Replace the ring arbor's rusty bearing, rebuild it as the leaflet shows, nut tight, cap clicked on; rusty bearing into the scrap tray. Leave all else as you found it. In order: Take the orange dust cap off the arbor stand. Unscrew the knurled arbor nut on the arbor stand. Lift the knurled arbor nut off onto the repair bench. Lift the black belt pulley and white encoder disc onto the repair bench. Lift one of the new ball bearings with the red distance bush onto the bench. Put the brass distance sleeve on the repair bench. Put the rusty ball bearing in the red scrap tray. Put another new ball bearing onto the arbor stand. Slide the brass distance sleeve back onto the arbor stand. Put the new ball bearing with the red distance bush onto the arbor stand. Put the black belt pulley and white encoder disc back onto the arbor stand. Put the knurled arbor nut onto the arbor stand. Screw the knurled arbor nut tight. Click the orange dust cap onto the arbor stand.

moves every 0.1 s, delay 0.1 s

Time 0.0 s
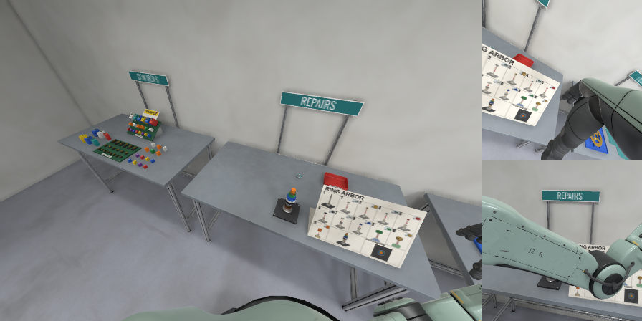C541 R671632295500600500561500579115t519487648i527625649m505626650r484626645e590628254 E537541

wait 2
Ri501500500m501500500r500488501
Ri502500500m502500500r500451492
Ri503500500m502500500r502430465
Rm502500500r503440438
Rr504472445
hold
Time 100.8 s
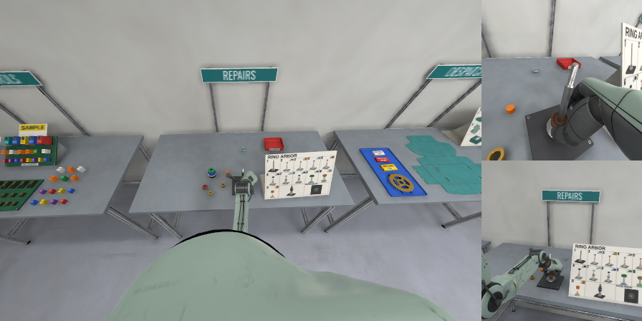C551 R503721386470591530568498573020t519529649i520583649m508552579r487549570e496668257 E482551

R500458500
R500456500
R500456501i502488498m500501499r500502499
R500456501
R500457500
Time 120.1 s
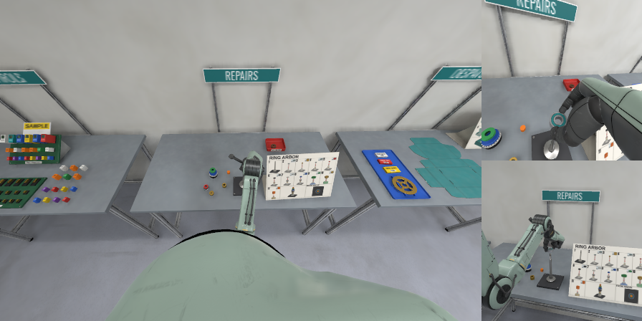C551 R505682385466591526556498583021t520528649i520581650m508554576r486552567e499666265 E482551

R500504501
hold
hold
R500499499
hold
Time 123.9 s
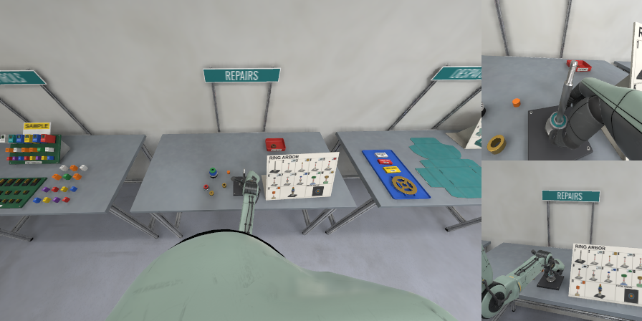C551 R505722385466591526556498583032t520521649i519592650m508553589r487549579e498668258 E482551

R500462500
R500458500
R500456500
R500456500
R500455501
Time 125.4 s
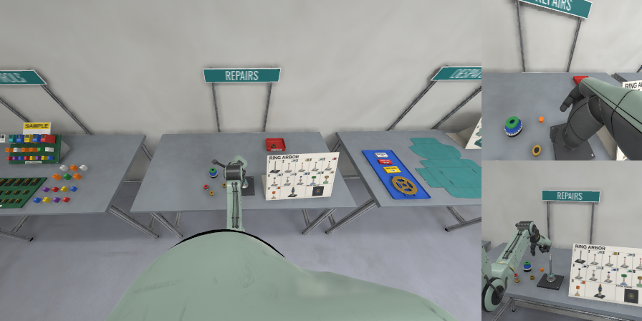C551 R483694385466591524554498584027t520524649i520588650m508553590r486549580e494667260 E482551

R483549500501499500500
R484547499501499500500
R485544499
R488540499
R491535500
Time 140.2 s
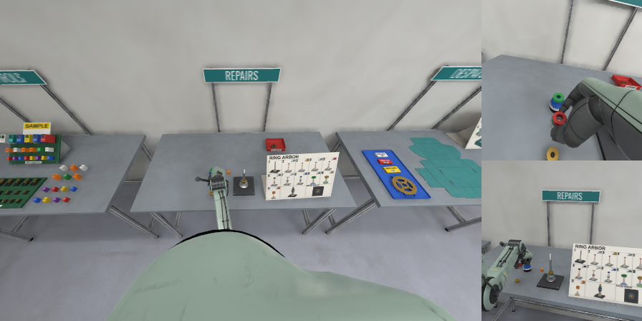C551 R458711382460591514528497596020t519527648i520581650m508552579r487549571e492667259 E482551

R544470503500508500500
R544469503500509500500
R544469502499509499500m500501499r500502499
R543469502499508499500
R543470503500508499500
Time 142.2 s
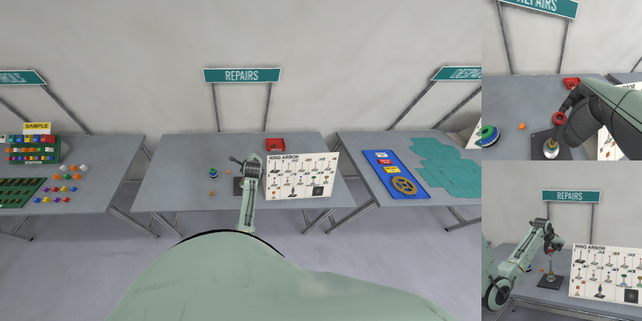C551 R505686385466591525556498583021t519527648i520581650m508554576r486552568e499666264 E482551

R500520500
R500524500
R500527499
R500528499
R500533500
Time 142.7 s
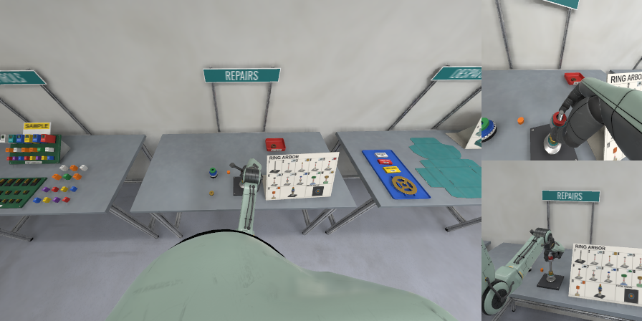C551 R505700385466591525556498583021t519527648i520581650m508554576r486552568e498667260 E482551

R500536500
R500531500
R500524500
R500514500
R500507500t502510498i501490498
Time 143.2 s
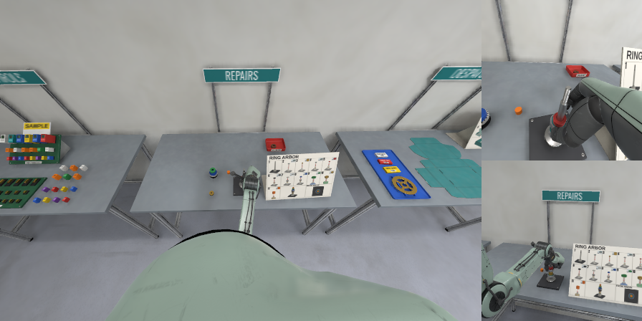C551 R505715385466591525556498583022t519527648i520581650m508554576r486552568e498667258 E482551

Rt500503500i500497500
Rt500499500i500501500
hold
hold
Rt500499500i500501500
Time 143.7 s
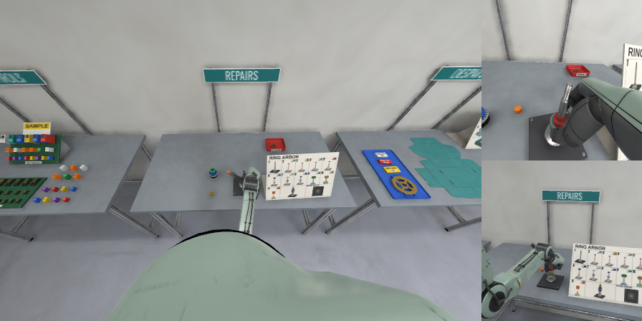C551 R505715385467591525556498583026t519524649i520584650m508554576r486552568e498668258 E482551

Rt500497500i500503500
Rt500493500i499509500m500499504r500498503
Rt500495500m500500507r500497507
Rt501498500i500505500m500500507r500497508
Rt500501500m500500507r500498507
Rm500499506r500499505
R500500500t500501500m500499505
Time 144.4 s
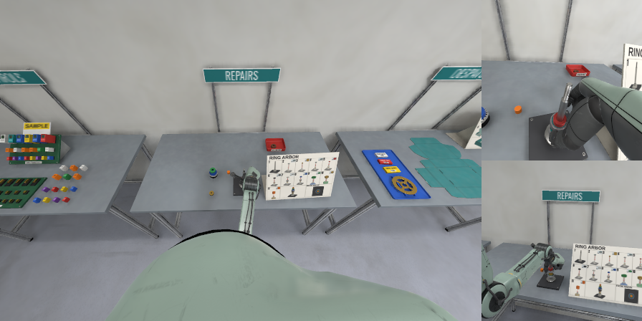C551 R505715385467591525556498583033t519520649i520591650m508553585r487548577e498668258 E482551

Rr500500502
Rm500500502
hold
hold
R500488500t500497500i500503500
R500474500t500495500i500505500
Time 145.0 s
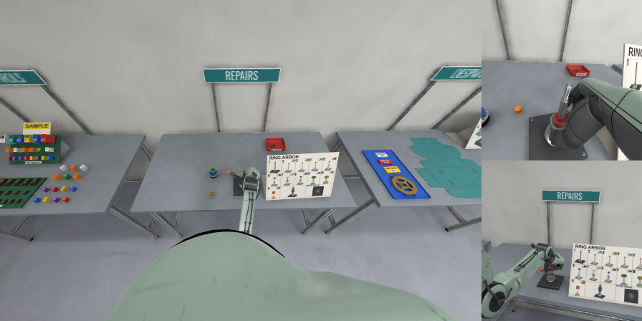C551 R505713385466591525556498583033t519520649i520592650m508553590r487548579e498668258 E482551

R500464500
R500461500
R500459500
R500459500
R500459501
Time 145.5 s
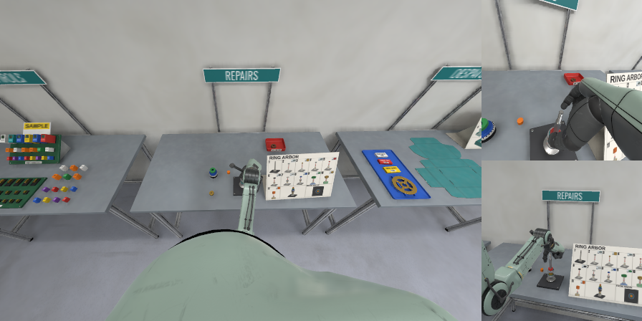C551 R505692385467591526556497583039t519516649i520596650m508553590r487548579e498667261 E482551

R500460501
R499468500
R499478500
R500488501
hold
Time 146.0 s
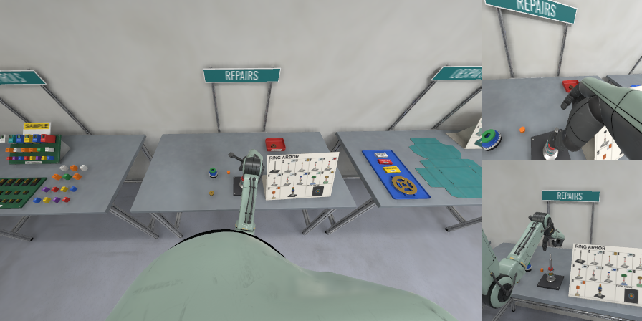C551 R505677385467591525556497583039t519516649i520596650m508553590r487548579e499666267 E482551

R500500500
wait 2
Rt500497501i501504501m500500505
Rt500488501i504514501m498506526
Rt500479501i506519501m498526549
Rt500476498i505521498m500563551
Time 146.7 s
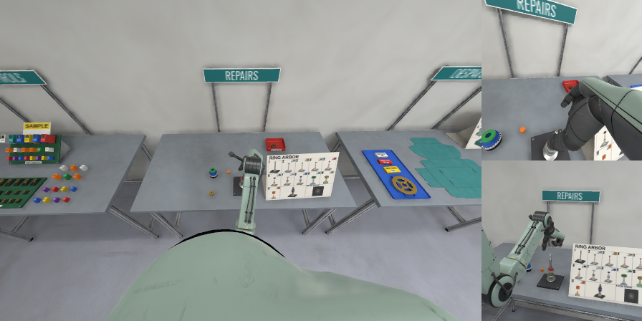C551 R505677385467591525556498583071t519499650i525614652m507566630r487548579e499666267 E482551

Rt501483497i503515497m503560532
Ri505509498m501545510
Rm501520500
Rt500499500m500509500
hold
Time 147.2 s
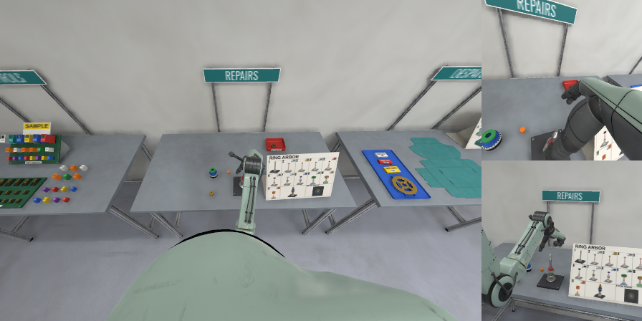C551 R505677385467591525556498583115t520487647i530626649m508625650r487548579e499666267 E482551

hold
hold
R490506505499497498500t500508501i500497501m500497500
R478514510497493496500t500511501i500494501m500494500
R468520515496490494500t500513501i500491501m500491500
R463523517496488493500t500511500i500490500m500490500
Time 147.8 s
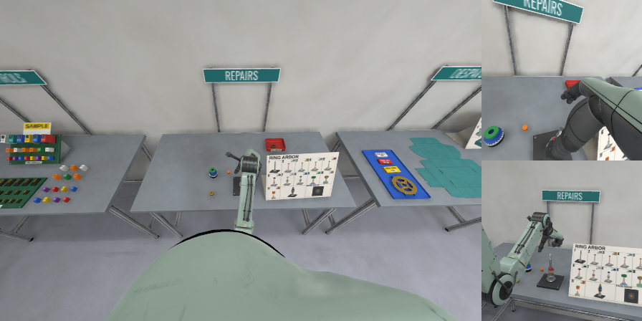C551 R497683389470593519548498588102t520498649i530619650m508620650r487548579e497665271 E482551

R460525517496487492500t500506500i500490499m500489500
R460525517496487492500t499506500i500490500m500489500
R460525517497487492500t500506500i500501500m500499500
R460525518498487492500t500510500i500500501m500499500r500500499
R460525517498487491500t500502500i500497500m500498500r500500501
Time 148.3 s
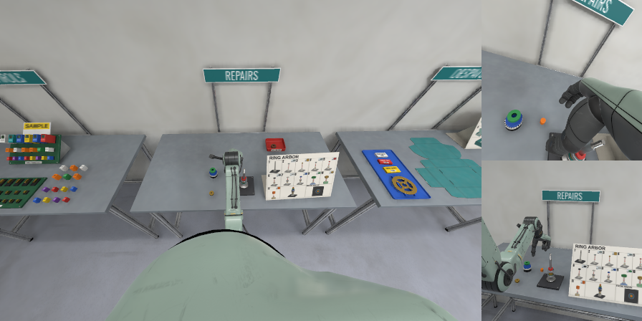C551 R478696397480598506527499596082t520508649i530610650m508609650r487548579e491661281 E482551

R460525517498487491500i500497500m500495500
R462525516499488492500i500498499m500495500r500500501
R465524514500489493500i500497500
R469524512500490493500t500504500i500499500r500500499
R475523510500492495500t500499500i501498500
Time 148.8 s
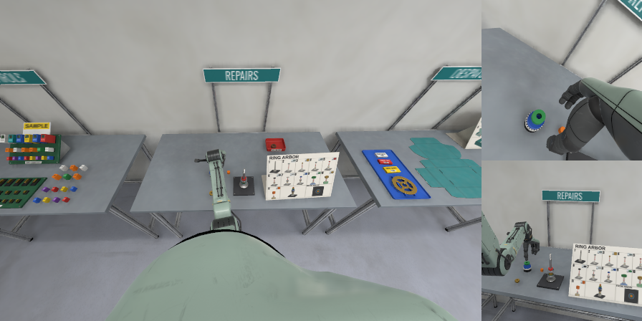C551 R456711406497600499502501600076t519510649i530605650m508604650r487548580e483654293 E482551

R484520506501495497500t500499500
R492516503501497498500
R497509501
R500503501
hold
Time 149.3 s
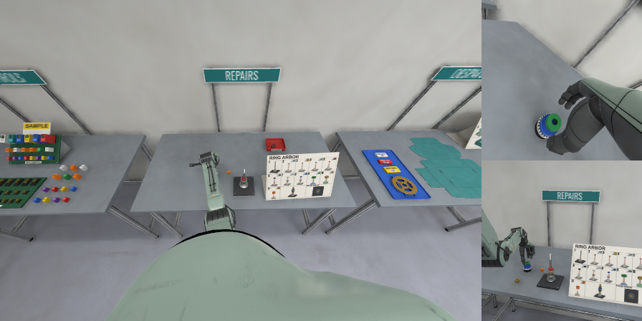C551 R452718408500600500497500600076t519509649i531604650m508604650r487548579e480652296 E482551

hold
hold
R499510499t500501500
R499521499t500505500i499498500m500498500
R499528500t500501500i500499500
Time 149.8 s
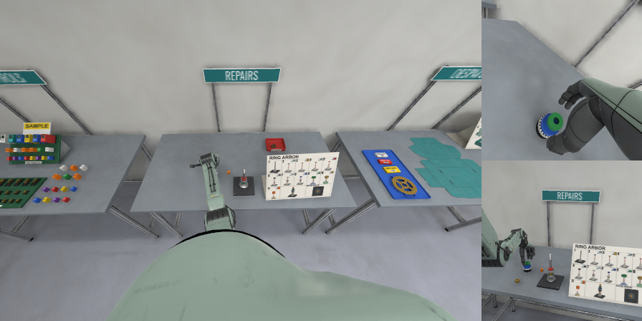C551 R452723408500600500497500600074t519510649i531604650m508603650r487548579e480651296 E482551

R499529500t500502500i500499500
R500526499t500499500i500498500m500499500
R500520500
R500512500
R500506500
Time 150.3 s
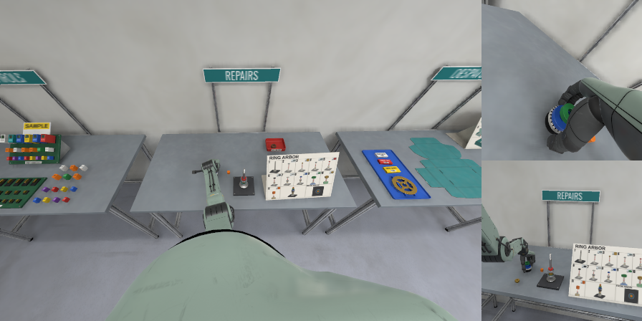C551 R451735408500600499497501600071t519511649i531601650m508602650r487548579e479649300 E482551

hold
hold
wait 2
Rt500503500i500497500m500496500
Rt500505500i500495500m500495500
Ri500495500m500495500
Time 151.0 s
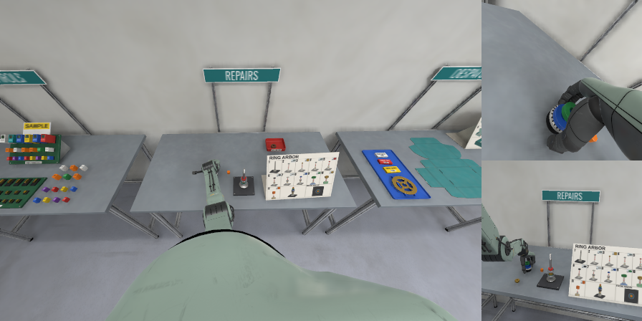C551 R451736408500600500497500600066t519513649i531598650m508598650r487548579e479648300 E482551

Rt500504500i500495500m500495500
Rt500504500i500495500m500495500
Rt500504500i500495500m500495500
Rt500504500i500495500m500495500
Rt500504500i500495500m500495500
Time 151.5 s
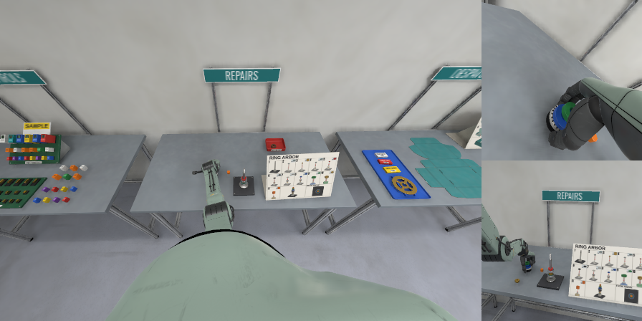C551 R451736408500600500497500600053t520519649i531591650m508591650r487548579e479648300 E482551

Rt500504500i500495500m500495500
Rt500499500i500495500m500495500
Rt500501500i500499500m500499500
Rt500506499i500498499m500498499
Rt501513498i499497499m500497498r500500497
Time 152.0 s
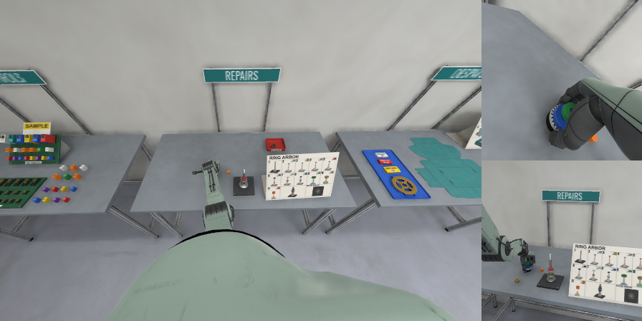C551 R451736408500600500497500600047t519521649i531587650m508587650r487548579e479648300 E482551

Rt501515498i499495499m500495498r500500496
R500492500t501512498i499494499
R500478500t501512499i500492499m500494499r500500497
R501465500r500500497
R502457498r500500497
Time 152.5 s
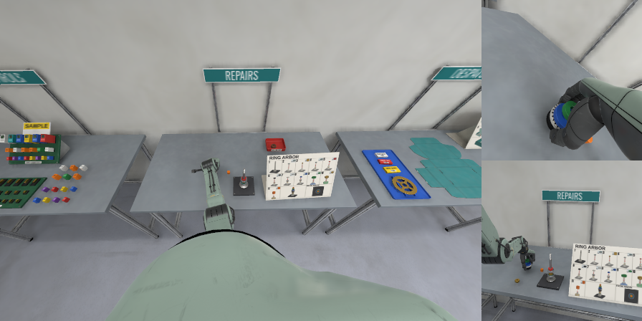C551 R452725408500600500497500600044t520523649i531586650m508585650r487548573e480651297 E482551

R509455496500501500500r500501497
R521458491499502500500r500501497
R531463487499502500500
R538468484499503500500r500501497
R542471482499503500500
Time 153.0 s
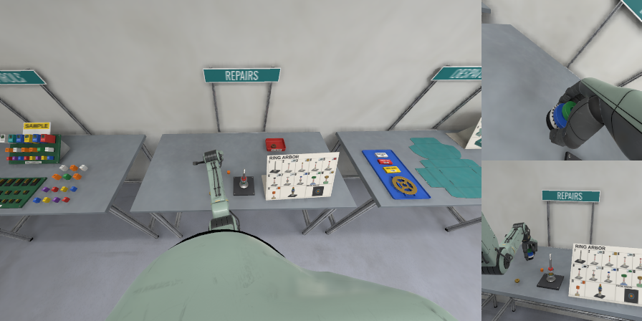C551 R464706402500600501501499600044t520523649i531586650m508585650r487549570e486657288 E482551

R542472482499503500500
R542473483499503500500r500502499
R542472483499503499500
R541473482499503499500
R541473483499504500500
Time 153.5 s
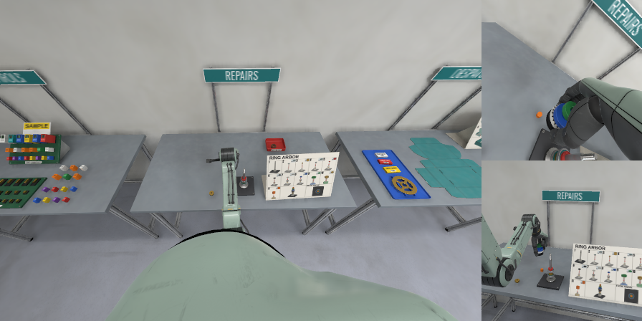C551 R486690393500600501506499600044t520523649i531586650m508585650r487552568e493661280 E482551

R539476484499503500500
R536480485499503499500
R529489488
R518500492499501500500
R510505496499501500500
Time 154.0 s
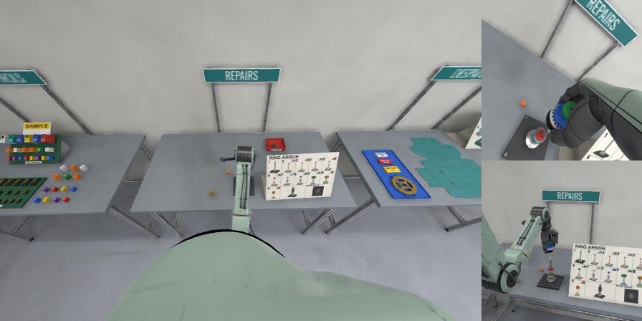C551 R503683386500600500511500599044t520523649i531586650m508585650r487552568e498662277 E482551

hold
R501500500
hold
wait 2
R500504500
R500510500
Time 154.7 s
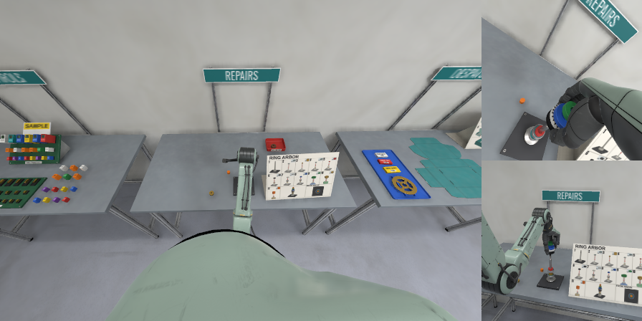C551 R504684385500600500511500599044t520523649i531586650m508585650r487552568e498662277 E482551

R500515499
R500518499
R500522499
R500525500
R500528500
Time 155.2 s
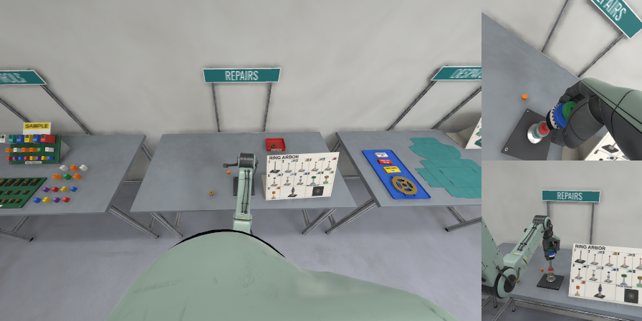C551 R504695385500600499511501599043t520524649i531586650m508585649r487552568e498664273 E482551

R499531499
R499529499
R499524499
R499516499
R499508499t501509498i499495499m500497499
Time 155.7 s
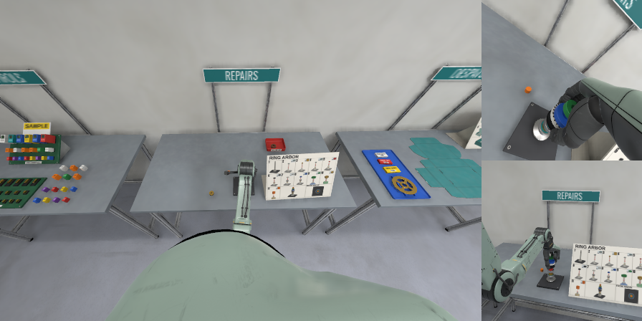C551 R504709385500600500511500599042t519524649i531586650m508585649r487552568e498665270 E482551

R499503500t500503500i500498500m500499500
R499501500t500499500i500501500m500501500
hold
Rt501500500i500501500m500501500
Rt501499500i500501500m500501500
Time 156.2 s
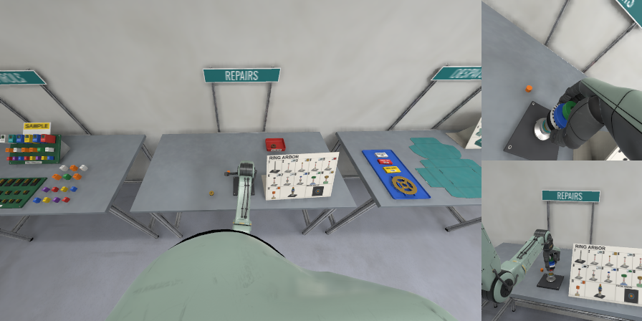C551 R504710385500600500511500599046t519522649i531588650m508586650r487552568e498665270 E482551

Rt501497500i500503500m500503500
Rt500493500i500508500m500509500r500499503
Rt500490500i500510500m500512500r500499506
Ri499509500m500511500r500499506
Rt500496500m500506500r500499507
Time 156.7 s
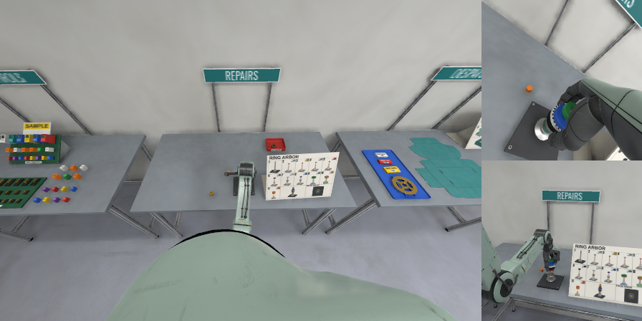C551 R504710385500600500511500599068t519512649i531599650m508600650r487550574e498665270 E482551

Rm500502500r500499505
Ri500501500r500498505
hold
hold
R500486500
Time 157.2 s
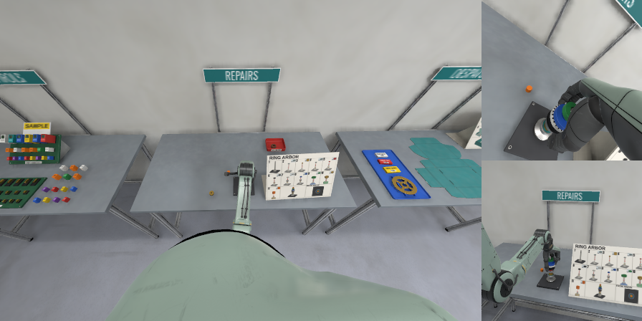C551 R504710385500600500511500599070t519512649i531600650m508600650r487548579e498665270 E482551

R500471500
R500461500
R500457500
R500455500
R499459500t500501500i500498500m500498500
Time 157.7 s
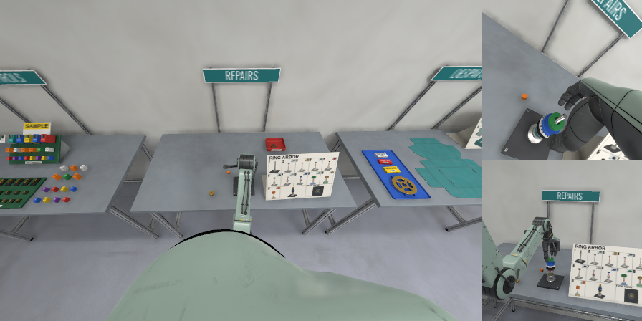C551 R504689385500600500511500599070t519512649i531600650m508600650r487548579e498663275 E482551

R492473498500498500500t500505500i500495500m500495500
R484490496499496500500t500508500i500492500m500492500
R474509493499495500500t500511500i500490500m500490500
R465523490500493500500t500509500i500495500m500495500
R462532488500492500500t500503500i500495500m500495500
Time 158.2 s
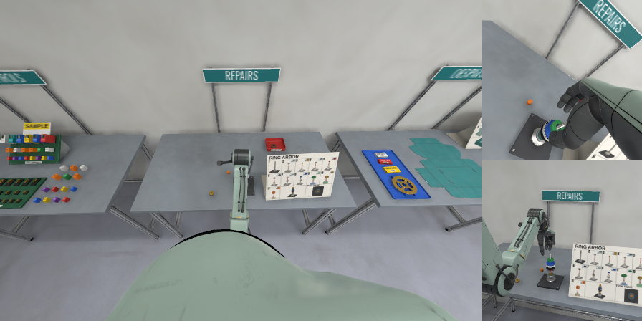C551 R493687382500600500504500600049t519522649i531590650m508590650r487548579e496664273 E482551

R461534489500492500500t500498500i500499500m500499500
R462535489500492501500t500502499i500496499m500497499r500500499
R462536489500491501500t500501500i500499500m500499500r500500501
R462535489500491501500t500503500i500499500m500499500r500500501
R462535489501492501500t501506499i500497500m500497500r500500498
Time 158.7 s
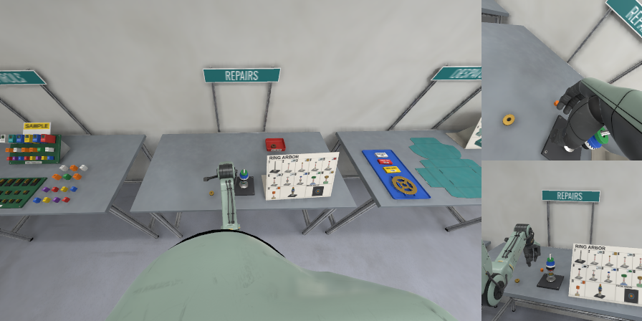C551 R472706376500600499487501599045t519524649i531587650m508588650r487548580e492666264 E482551

R463534490501492500500t500501500i500501500m500500501r500501500
R466533490500493500500i500501500m500501500r500500501
R471531492500494501500r500500501
R476529493500495501500
R484524495501497501500
